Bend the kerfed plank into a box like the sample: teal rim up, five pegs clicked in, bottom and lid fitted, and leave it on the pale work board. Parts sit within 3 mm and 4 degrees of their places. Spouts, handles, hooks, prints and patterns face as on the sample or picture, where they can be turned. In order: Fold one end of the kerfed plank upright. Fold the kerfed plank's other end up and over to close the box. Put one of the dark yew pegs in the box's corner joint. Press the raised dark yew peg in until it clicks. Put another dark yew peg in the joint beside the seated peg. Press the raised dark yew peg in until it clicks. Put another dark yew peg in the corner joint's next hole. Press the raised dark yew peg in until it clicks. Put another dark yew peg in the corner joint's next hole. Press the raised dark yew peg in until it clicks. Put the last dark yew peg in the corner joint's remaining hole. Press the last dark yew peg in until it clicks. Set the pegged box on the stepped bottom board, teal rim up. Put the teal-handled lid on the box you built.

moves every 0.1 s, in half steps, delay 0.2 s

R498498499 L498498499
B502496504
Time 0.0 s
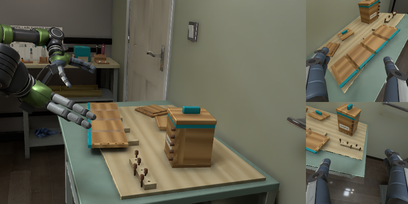C516 R456571444576557530552473419126t500425646i512574647m488574647e340526437 L428576586581551470450532419126t500575645i512426647m488426647e331524558

B508484515
B517470529
R503504492 B524458540
B527453544
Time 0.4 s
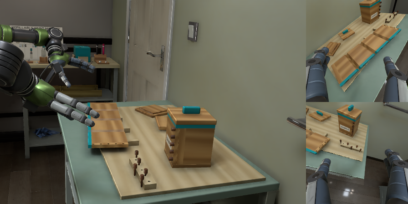C516 R459570445575557532554472421126t500425646i512574647m488574647e343526435 L427576587582550472452531418126t500575645i512426647m488426647e331524557

B525454543
B521462536
B513476524
hold
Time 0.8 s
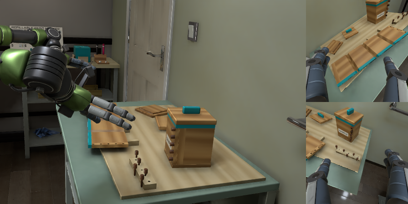C516 R480572446571558541564474428126t500425646i512574647m488574647e363526424 L430576583584551482462532413126t500575645i512426647m488426647e337524543

hold
hold
hold
hold
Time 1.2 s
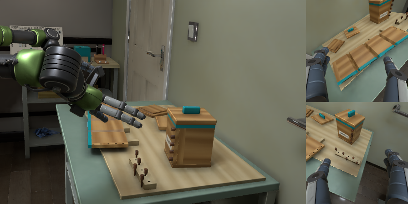C516 R482571449570558543566473430126t500425646i512574647m488574647e369526422 L429576584585551485465532412126t500575645i512426647m488426647e339524539

hold
hold
hold
hold
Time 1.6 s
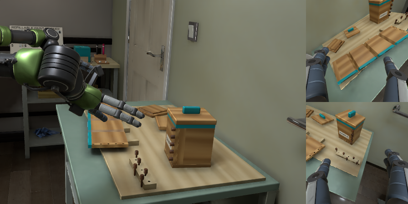C516 R483571448570558543566473430126t500425646i512574647m488574647e369526422 L429576584585551485465532412126t500575645i512426647m488426647e339524540

hold
hold
hold
R496498512t500501500i500499500m500499500 L499496502504500501500t500498500i500502500m500502500
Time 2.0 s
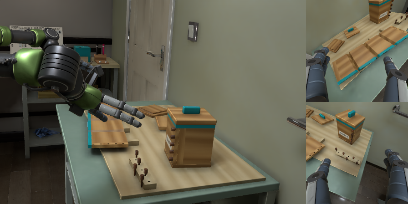C516 R482571449570558543566473430126t500425646i512574647m488574647e369526422 L429576584585551485465532412126t500575645i512426647m488426647e339524539

R490494533500498500500t500510500i500490500m500490500 L498494506510502500500t500490500i500510500m500510500
R479486567498494499500t500512500i500488500m500488500 L492488514517504501500t500488500i500512500m500512500
R471480594497492498500t500511500i500489500m500489500 L487484523523506500500t500489500i500511500m500511500
R463476616495490496500t500510499i500490499m500490499 L485480529528508499500t500489500i500511500m500511500
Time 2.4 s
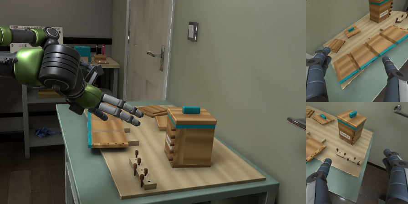C516 R482571450569558543566473430126t500428646i512571647m488571647e369526422 L429576585584551485465533413126t500572646i512429647m488429647e338524539

R461474626495490496500t500511500i500489500m500489500 L486480532531508499500t500489500i500511500m500511500
R460474631497490498500t500511500i500489500m500489500 L486480532533508500500t500489500i500511500m500511500
R460474631497490498500t500512500i500488500m500488500 L487480530533508500500t500489500i500511500m500511500
R461474629498490496500t500511500i500489500m500489500 L487478530533508500500t500489500i500511500m500511500
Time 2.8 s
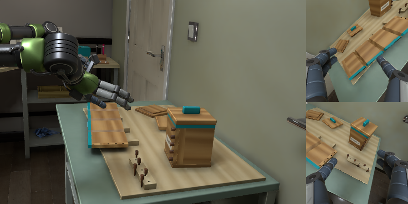C516 R476567471568558545569470434093t500444646i512554647m488554647e365526421 L427573590584553491461548422093t500556646i512446647m488446647e338525539

R460474631498488496500t500511500i500489500m500489500 L487478530533508500500t500489500i500511500m500511500
R461472632498488496500t500511500i500488500m500488500 L486478532533508500500t500489500i500511500m500511500
R461472632497488498500t500502500i500498500m500498500 L486480532533508500500t500499500i500501500m500501500
R460474631497490498500t500512498i500491499m500491499 L486480532533508500500t500492499i500506499m500506499
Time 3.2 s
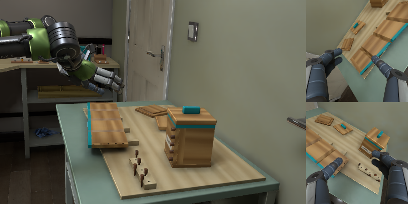C516 R469563494566558548572467439067t500457646i512542647m488542647e366526420 L425569595584554497457562434068t500543646i512458647m488458647e337525538

R460474631497490498500t500505500i500495500m500495500 L487480530533508500500t500497500i500503500m500503500
R460474631497490498500t500511498i500491499m500491499 L487480530533508500500t500495500i500505500m500505500
R460474631497488498500t500500501i500499500m500499500 L487480530533508500500t500495499i500504500m500504500
R460472631497488498500 L486480532533508500500t500485496i500511498m500511498
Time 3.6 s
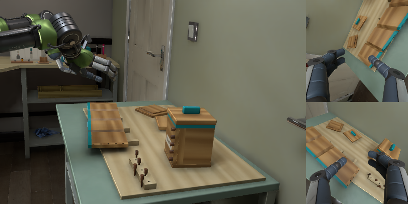C516 R464559514565558550575465444051t500466645i512534646m488534646e372526424 L423567601584555502455572448057t500537645i512463646m488463646e336525537

R461472629497488498500 L486478532533508500500t500496499i500503499m500503499
R461472629497490498500 L487478530533508500500t500503501i500499500m500499500
R461474629497490498500 L487478530533508500500i500496501m500496501
R461474626497490498500 L485480529533508500500
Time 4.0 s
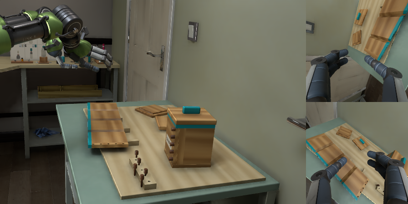C516 R457554539562558552578462450049t500467646i512533646m488533646e379525434 L420563607584553509452581467040t500528644i512471646m488471646e335525536

R465476617497490498500 L486482527530506500500
R471480594498492499500 L488486521523504500500
R479484567499494502500 L492488514518504499500
R486490535500496500500
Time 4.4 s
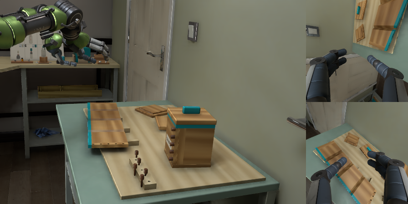C516 R451550561560558554580460455049t500466646i512533646m488533646e385521448 L418560613585551515451586484050t500534646i512467646m488467646e334525534

hold
hold
hold
L500498497
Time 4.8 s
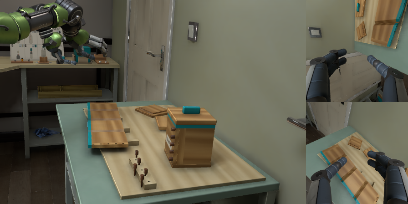C516 R448549568559559555581459457049t500466646i512533646m488533646e387518454 L418559614585550517451587490050t500534646i512467646m488467646e333526534

hold
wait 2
R499496494 L498496496
hold
hold
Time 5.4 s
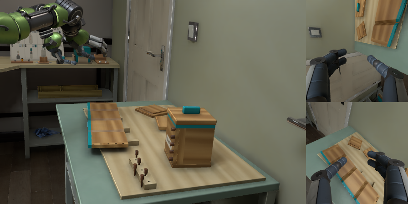C516 R448549568559559555581460457049t500466646i512533646m488533646e387518454 L418559615585550517451587490050t500534646i512467646m488467646e333526534

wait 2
R500500497
R500506497e503504502 L500504497e502506501
R500516497e503516502 L500514497e502518501
R498530496e503532502 L500530497e502532501
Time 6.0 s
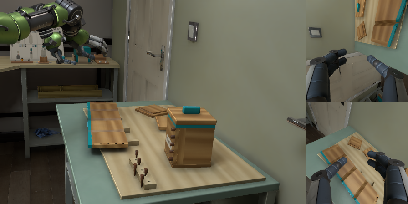C516 R448549568559559555581460457049t500466646i512533646m488533646e387519454 L418559614585550517451587490050t500534646i512467646m488467646e333526533

R498544496e502544501 L500544497e502544501
R498558499e502550501 L500558497e500550500
R498560499e502552501 L500560497e500552500
R498558499e502552501 L498558496e500552500
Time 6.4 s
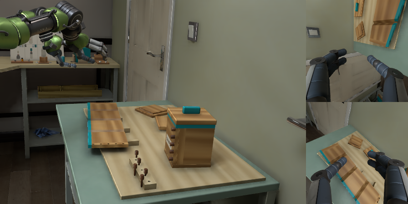C516 R448552567559559555581460457049t500466646i512533646m488533646e387523454 L418562614585550517451587490050t500534646i512467646m488467646e333530533

R498550496e502552501 L497550498e502552501
R498550496e502552501 L497548498e502552501
R498548496e503552502 L498548499e502552501
R500550497e503552502 L500550497e502552501
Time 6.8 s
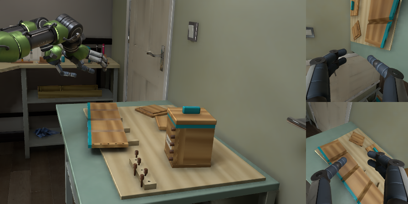C516 R448564568559559555581459457049t500466646i512533646m488533646e387532454 L418574614585550517451587490050t500534646i512467646m488467646e333539533

R500550497e503552502 L500552497e502552501
R500550497e503552502 L500550497e502552501
R500550497e503552502 L500550497e502552501
R500550497e503552502 L500550497e502552501
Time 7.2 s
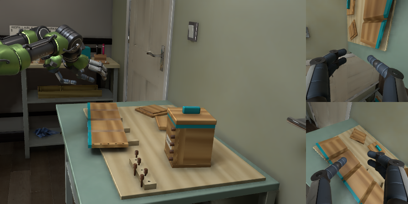C516 R448572568559559555581460457049t500466646i512533646m488533646e387541454 L418583614585550517451587490050t500534646i512467646m488467646e333548533

R500550497e503552502 L500548497e502552501
R498550499e503552502 L498550499e502552501
R498550499e502552501 L498548499e502552501
R497544498e502552504 L498544499e502552501
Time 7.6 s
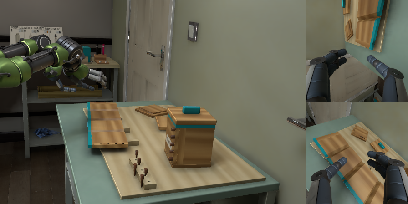C516 R448581567559559555581460457049t500466646i512533646m488533646e387550454 L418592614585550517451587490050t500534646i512467646m488467646e333557533

R498532496e503546502 L500532497e502548501
R498516496
hold
R500500497
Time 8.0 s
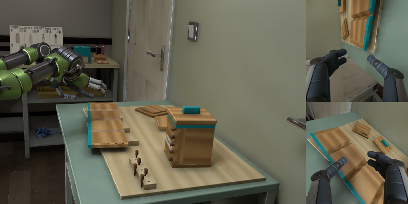C516 R448589568559559555581460457049t500466646i512533646m488533646e387559454 L418600614585550517451587490050t500534646i512467646m488467646e333565533

hold
hold
hold
R502506504 L504506498
R505514509 L512514501
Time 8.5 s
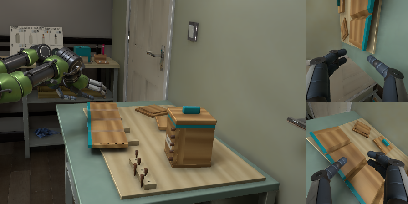C516 R448590567559559555581460457049t500466646i512533646m488533646e387560454 L418600614585550517451587490050t500534646i512467646m488467646e334567534

R514526521 L525530504
R520538530 L537540508
R525546540 L545546507
R525550542499498502500 L548544507
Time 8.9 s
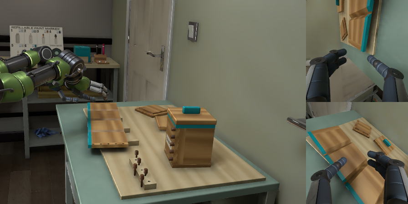C516 R450593570559559555581459457049t500466646i512533646m488533646e388559456 L421603615585550517451587490050t500534646i512467646m488467646e334567534

R523548538 L546532503
R520544530 L541520499
R513538520 L538506497
R507530511 L534498496
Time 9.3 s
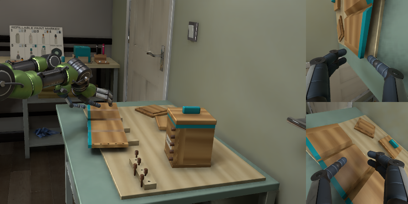C516 R454601576559559555581460458049t500466646i512533646m488533646e392555463 L428610616585550517451587490050t500534646i512467646m488467646e338566538

R503520502 L525490494496500495500
R500512500 L516478495494502488500
L506462492490506480500
Rt500498500 L500448490486508476500
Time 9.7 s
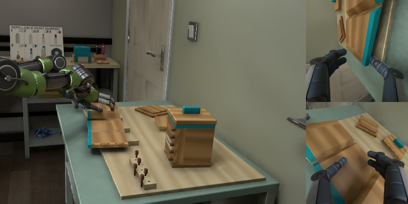C516 R456607580558559556581460458049t500467646i512533646m488533646e395552467 L434611616586549516452587489050t500534646i512467646m488467646e341565541

L498440483481510475500
Rt500496500 L498436476476512479500t500497500
Rt500495500 L502438468473514482500
R500502497 L507442462471516485500
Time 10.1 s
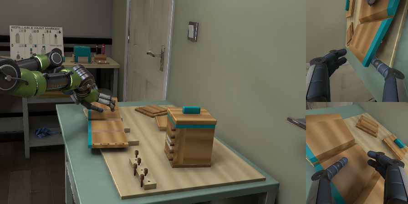C516 R456607580558559556581460458047t500469645i512533646m488533646e395552467 L435602614592539509463592484052t500536646i512467646m488467646e340565541

Rt500494500 L508452453470516487500t500497499
Rt500494501 L510460447469518488500t500497499
Rt500494501 L511470443467518490500
Rt500494501 L513480444468518493500
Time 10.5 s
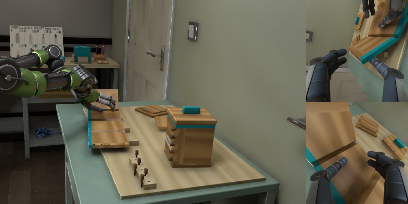C516 R456607580558559556581460458048t500468645i512533646m488533646e395552467 L435594609595532497469591473050t500534646i512467646m488467646e340565543

Rt500493501 L510488452472516494500
L507494462476512494500
L497498478481504495500t500501501
R495502496 L490500490481496495500
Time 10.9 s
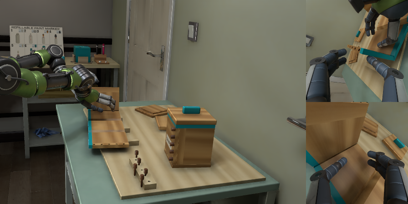C516 R456607580558559556581460458049t500467645i512533646m488533646e395552467 L438590599595524481469586459048t500532645i512467646m488467646e342564545

R493496492497500498500 L477504497474490495500t500502501
R493486487492498494500t500493501 L469506501468484493500
R488468476486496489500t500494501 L463508502463480492500t500502500
R484454462481494485500t500497501 L463508502461478492500t500498500i500503500m500503500
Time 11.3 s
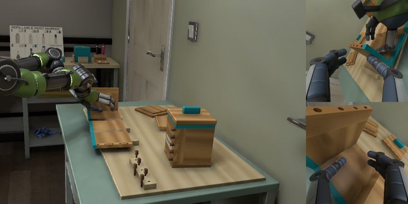C516 R456606579558559555581459458051t500465645i512533646m488533646e395552467 L436590597596519480473580447049t500533646i512467646m488467646e341564545

R481452443476492482500t500503500 L468508496459478491500t500495499
R482462423475492480500t500505499 L474508488459478491500t500497500
R480480401472490481500t500505499 L482508481459478491500t500495499i500504500m500504500
R482494385472492481500 L487508477459478491500t500501500i500501500m500501500
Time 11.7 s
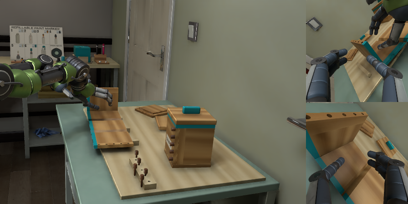C516 R453600573561560551579448466054t500462646i512533646m488533646e392555463 L430592598599511489484566427045t500531645i512469646m488469646e337566542

R483504375472492481500 L491510475459478491500
R484508374472492478500 L492510474459478491500i500499500m500499500
R482510373472492478500 L492510474459478491500
R482510373472492478500 L491508473459478491500
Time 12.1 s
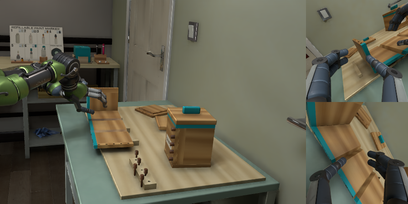C516 R450599554566561545574435480050t500465645i512533646m488533646e386561452 L428593595600504500498547412043t500531645i512471646m488471646e334567536

R482510373472492481500 L491510473459478491500
R484510371472492481500 L492508474460480489500
R484510371472492481500 L492508474462480491500
R482510373473492479500 L493508477463480492500
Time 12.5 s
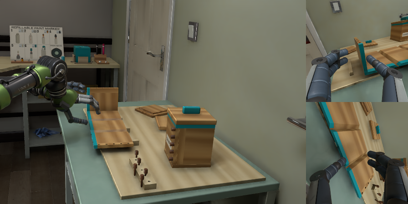C516 R448600535570560539567426494050t500465645i512533646m488533646e378566438 L427595591599501511510527404044t500531645i512471646m488471646e330568528

R483510378473492479500 L493506479472484494500
R484510387475492480500 L495504486479488494500
R487508409478494486500
R491504433486496489500 L498500496
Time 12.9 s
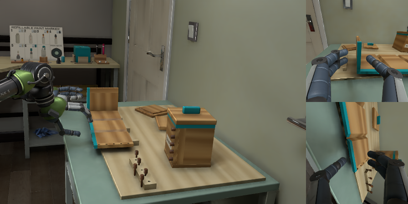C516 R445602513575557534558419509050t500465645i512533646m488533646e369568423 L426596588598500522522505403044t500531645i512470646m488470646e326568522

R494502462492498494500
hold
L498498499500500500500
hold
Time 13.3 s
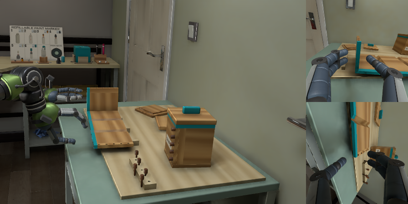C516 R443603500578555531551416520050t500465645i512533646m488533646e364567414 L426597587597500525525500403044t500531645i512470646m488470646e325568521

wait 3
R506502499 L506498499500498500500
R516508499500498500500 L516498499500496500500
R530518500500496500500 L530496500500494500500
R540526503500494500500 L541496499500494500500t500496500i500504500m500504500
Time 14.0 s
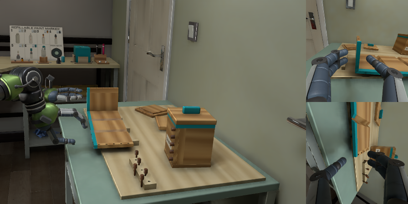C516 R444604500578555530551416520050t500465645i512533646m488533646e364567414 L426597587597500525525500403044t500531645i512470646m488470646e325568520

R548530504500494500500 L550496501500494500500t500488500i500512500m500512500
R551530506500494500500 L553496503500494500500
R549524508 L551498506t500488500i500512500m500512500
R544518511500496500500 L544498509t500491500i500508500m500508500
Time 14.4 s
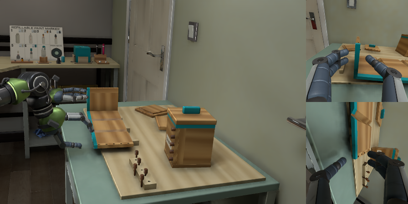C516 R450607501577555533550416521050t500465645i512533646m488533646e365567417 L432596587596500528528500404037t500527645i512474647m488474647e326568522

R539508515 L534498509t500493498i500505499m500505499
R533502516 L524498506t500486493i500512495m500511495
R525498514 L513498503t500479488i500518492m500517492
R515498509 L506498499t500480489i500518492m500517492
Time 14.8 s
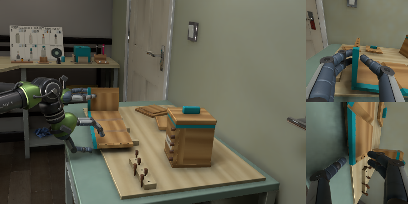C516 R457611502576555534550416523050t500465645i512533646m488533646e368568421 L440596589595500530530500405014t500516645i512484647m488485647e329568526

R508500503
R503498500501500498500 Lm500517493
R500486497508500496500 Li500518492
R495474496515502491500 L498496499
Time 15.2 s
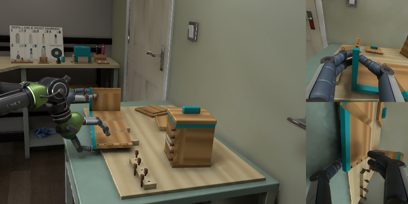C516 R462611505576555534550416523050t500465645i512533646m488533646e371568424 L442596589595500530530500405006t500510642i512488645m488488645e330568527

R495460496519502489500 L498496499498500499500
R496452495520502490500t500501500 L498494499496500499500
R501440493521502493500t500502500 L499494494
R503432492519500495500 L503494490496500499500
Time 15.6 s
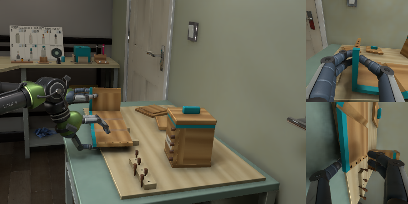C516 R462609505578551537548414519051t500465645i512533646m488533646e369568422 L442596590595500530530500405006t500511642i512488645m488489645e330568527

R507428491518500496500 L505494484496500499500
R509430489517500498500 L506494479495500496500
R510436487518500499500t500502500 L507494475497498498500
R511442486518500499500 L508496473
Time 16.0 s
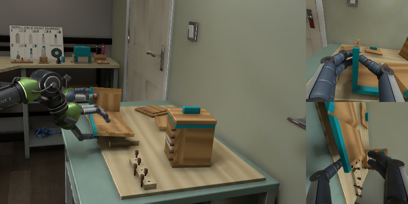C516 R462597504580543542544410507051t500465645i512533646m488533646e366568419 L443595589595501530530497405006t500511642i512487645m488489645e330568527

R512448484518500499500t500502500 L509496469
R512450484517498501500 L511496466
R513452483517498501500 L512498461
R515452484517498501500 L515498458500498500500
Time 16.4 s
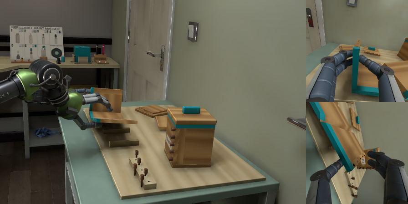C516 R464587502580538546544410498050t500466645i512533646m488533646e365568418 L444595585595501531531495405006t500511642i512488645m488489645e329568525

R516450482516498502500 L514498455
R518450483516498505500 L517498452
R519448482516496505500 L517498445501498498500
R522448482515496507500 L522498439501498498500
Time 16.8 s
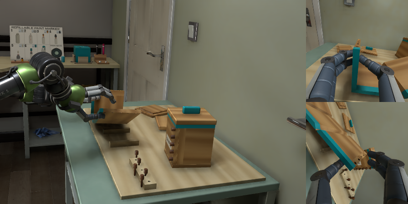C516 R467579499579534551544411490049t500466645i512533646m488533646e364568418 L447595578595501532532495406006t500511642i512488645m488489645e326568523

R523446480514496505500 L524498433
R523448483512496507500 L525496431500498500500
R520450487514496508500 L524498430500498500500
R518452496514496508500 L523496432500496497500
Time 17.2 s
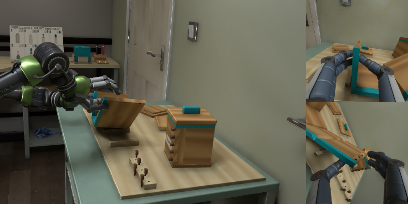C516 R470571496577532555547413484049t500467645i512533646m488533646e367568420 L450595570594501534534495406006t500511642i512488645m488488645e324568521

R514456505513496510500 L522498436
R510460513513496510500t500499500 L521498440501498498500
R507466521511496511500 L520498442500498500500
R502470527510498513500 L520498445
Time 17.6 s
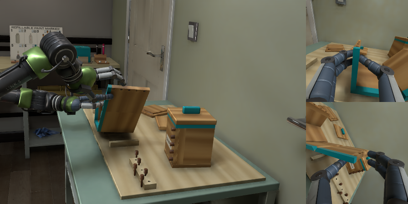C516 R474563495574531559552417479049t500467645i512533646m488533646e372568423 L454595558593501536536495407006t500511642i512488645m488488645e321567521

R496478538507498513500 L515498451
R492486547507498513500 L513498460501500498500
R484496561507498513500t500499500 L507498475
R478504571507498513500 L504498485503500500500
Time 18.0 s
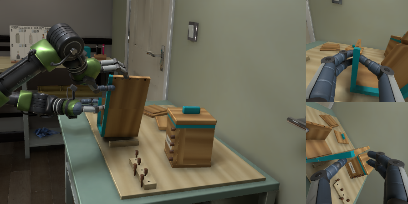C516 R475557499571533563559423474049t500467645i512533646m488533646e378567426 L458595548593501537537495407006t500511642i512488645m488488645e321567522

R476518577506500515500 L501500493
R476528577505500516500t500498501 L501500496504500501500
R477538573504500518500 L501502496504500501500
R477544566503500520500 L501502496504500501500t500482491i500518491m500517492
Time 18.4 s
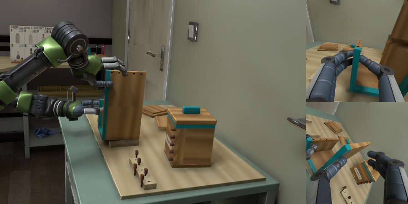C516 R473557509568536564564428472049t500467645i512533646m488533646e382566430 L460595545593501537537496407006t500511642i512489645m488488645e321567523

R483546555503500520500t500496500 L499502494504500501500
R487546543503500520500t500496500
R491544534501500518500t500495500
R492544527500500520500 L500498497503502500500
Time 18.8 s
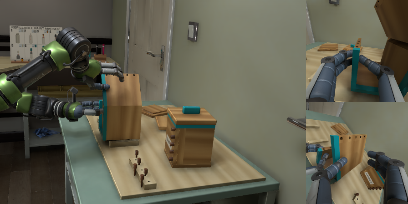C516 R469565522563542565572437470048t500468646i512533646m488533646e384566433 L460596544593500538538499407006t500511642i512488645m488488645e322567523

R494542521500502520500 L501498496
R496542515500502520500t500495501 L501498496502500501500
R499536507501502518500 L501498496502500501500
R502528501499502517500
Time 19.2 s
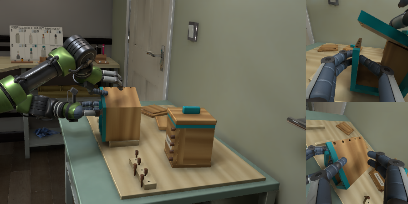C516 R468572527559548565578445470049t500467645i512533646m488533646e386565435 L460596544593500537537500407006t500510642i512488645m488488645e322567523

R502522497499504517500
R502516497501504516500 L500498497503500500500
R500512497t500497500
hold
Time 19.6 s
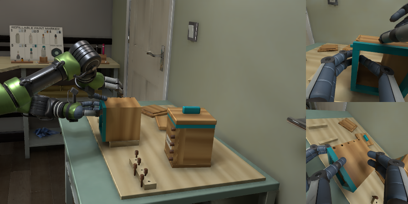C516 R468578529554554564583454469051t500465646i512533646m488533646e387565436 L460596544593500537537501407006t500511642i512488645m488488645e322567523

R500510497499500502500
Lt500483492
hold
hold
